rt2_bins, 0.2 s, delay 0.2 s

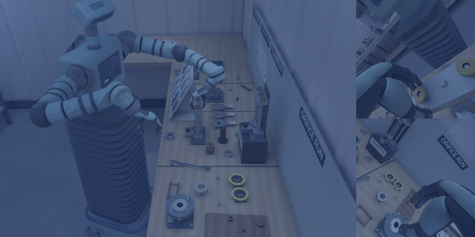R 471 -349 382, 0 0 -100, 94 34 0, 40, tips 12 13 104, 20 65 105, 5 66 105. L 496 113 224, 0 -1 -100, 82 58 -1, 40, tips 9 -9 105, 20 -62 105, 6 -63 105. Base. Camera 1005 -1255 1148, -34 75 -56, 92 39 -4

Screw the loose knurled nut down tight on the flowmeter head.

0 129 128 128 128 128 128 127 128 128 128 128 128 128 128 128 128 129 128 134 128 128 135 147 128 128 128 128 128 128 128 128 128 128 128 128
